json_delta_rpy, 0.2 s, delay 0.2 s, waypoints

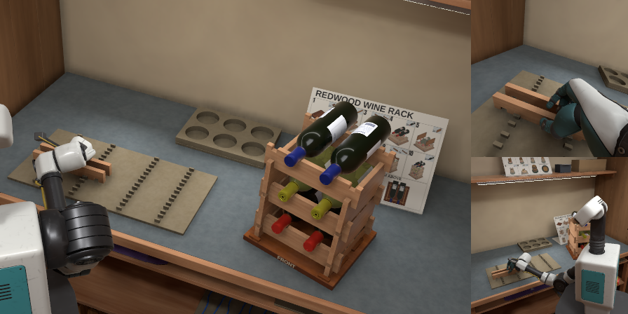R 687 -233 54, 42 22 -88, 76 -62 21, 11, tips 15 28 124, 15 65 125, 6 44 74, -10 40 66, -22 39 60. Base. Camera -849 -80 1262, 72 -33 -61, -34 -93 10

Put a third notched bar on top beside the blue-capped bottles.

{"arm": {"position": {"x": -0.6, "y": 0.9, "z": -7.4}, "rotation": {"roll": -0.3, "pitch": -0.4, "yaw": -0.3}, "grip": 0.08, "thumb": {"thumb_x": 0.0, "thumb_y": 5.0, "thumb_z": 0.0}, "index": {"index_x": 0.0, "index_y": -3.0, "index_z": 0.0}, "middle": {"middle_x": -0.1, "middle_y": 0.0, "middle_z": -0.1}, "ring": {"ring_x": -0.1, "ring_y": -0.1, "ring_z": -0.8}, "little": {"little_x": 0.2, "little_y": 0.0, "little_z": 0.1}}}
